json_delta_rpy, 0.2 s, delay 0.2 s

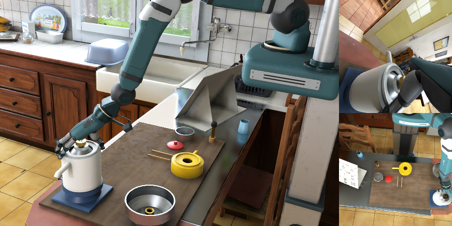R 579 355 177, 28 -13 -95, 57 82 5, 96, tips 16 -24 116, 21 112 121, 4 112 122. Camera -49 1162 750, 35 -85 -39, -91 -40 6

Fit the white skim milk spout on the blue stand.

{"arm": {"position": {"x": 0.0, "y": 0.2, "z": -0.4}, "thumb": {"thumb_x": -0.2, "thumb_y": -4.1, "thumb_z": -3.0}, "index": {"index_x": -0.3, "index_y": 8.3, "index_z": -3.7}, "middle": {"middle_x": 0.1, "middle_y": 4.1, "middle_z": -2.2}}}
